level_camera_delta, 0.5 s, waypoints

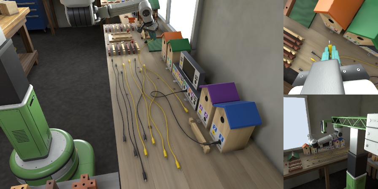R 80 499 1338, 27 90 33, 78 0 -62, 11. Base. Camera 712, 0 60 80, 100 0 0

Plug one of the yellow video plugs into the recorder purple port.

R542568315500546500490 B500500500
